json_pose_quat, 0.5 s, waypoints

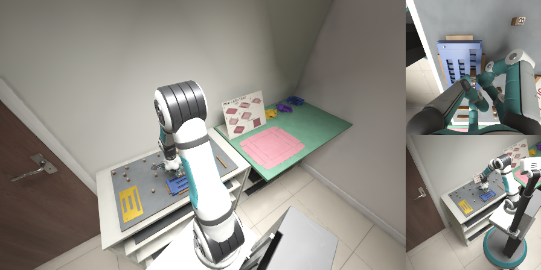R 465 -125 93, -2 -2 -100, 35 -94 1, 28, tips 0 28 100, 25 -8 109, 8 8 146, -16 22 108, -11 -5 147. Base. Camera -1 127 854, 51 -53 -67, -72 -69 0
{"arm": {"position": [0.465, -0.125, 0.093], "rotation": [0.006, 0.984, 0.175, -0.010], "gripper": 0.028, "thumb": [0.000, 0.028, 0.100], "index": [0.025, -0.008, 0.109], "middle": [0.008, 0.008, 0.146], "ring": [-0.016, 0.022, 0.108], "little": [-0.011, -0.005, 0.147]}, "base": [0.000, 0.000, 0.000]}

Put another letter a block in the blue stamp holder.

{"arm": {"position": [0.464, -0.122, 0.088], "rotation": [0.001, 0.987, 0.162, -0.012], "gripper": 0.013, "index": [0.026, -0.008, 0.109], "middle": [0.002, 0.002, 0.142], "ring": [-0.016, 0.022, 0.109], "little": [-0.004, -0.001, 0.143]}}
